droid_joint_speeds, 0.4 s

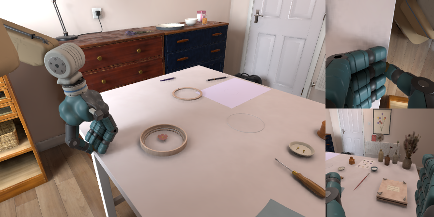R joints 30 27 57 112 -66 -1, 688 -200 296, 50 86 -7, 87 -50 3, 156, tips 0 -96 181, 43 93 184, 14 93 184, -14 93 184, -43 93 184. L joints -56 27 127 20 -65 54, 45 393 19, 7 7 -100, -61 -79 -9, 0, tips 0 22 180, 43 1 175, 14 1 175, -14 1 175, -43 1 175. Torso joints 745. Camera 350 -106 422, -15 87 -47, 99 16 -4

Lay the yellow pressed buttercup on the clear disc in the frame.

[-0.01, 0.00, 0.01, 0.00, 0.00, 0.00, 0.00, 0.000, 0.000, 0.000, 0.000, 0.000, 0.000, 0.000, 0.000, 0.000, 0.000, 0.000, 0.000, 0.000, 0.000, 0.000, 0.04, 0.12, -0.02, 0.16, -0.06, 0.04, 1.00, 0.000, 0.017, 0.005, 0.000, 0.000, 0.000, 0.000, 0.000, 0.000, 0.000, 0.000, 0.000, 0.000, 0.000, 0.000, 0.000]
